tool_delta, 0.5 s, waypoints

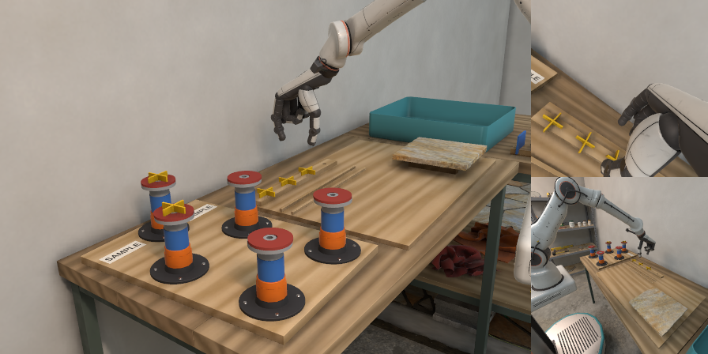R 68 383 1382, 0 100 -1, -81 0 59, 47, tips 21 19 177, 21 113 178, 9 62 105, -14 57 93, -30 55 84. Base. Camera 1355, -1 34 94, 100 4 0

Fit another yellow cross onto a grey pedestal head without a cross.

R436508566499499501501i500501500m500500500r500500499l500500500
